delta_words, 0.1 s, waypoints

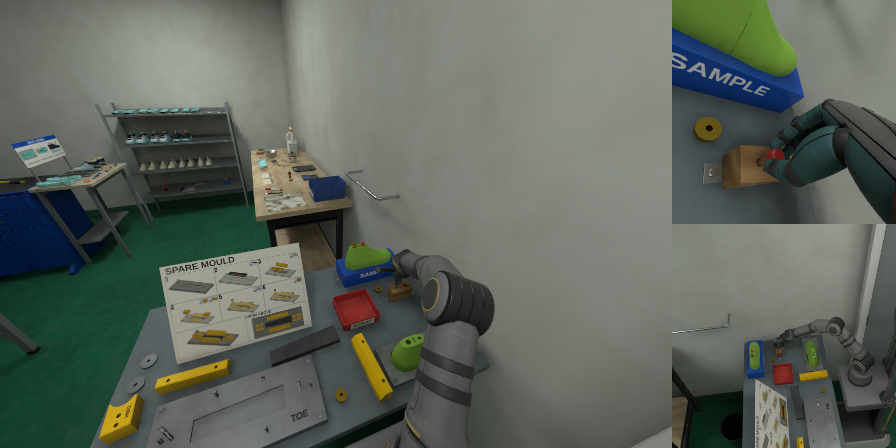R 236 635 631, 0 100 0, 35 0 94, 10, tips 13 28 104, 18 51 105, 3 50 105. Base. Camera 722, 0 51 86, 100 0 0

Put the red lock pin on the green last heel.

R up 44 near 2 tipaway 0 close 10t501507498i500496499m500497499 B500499500
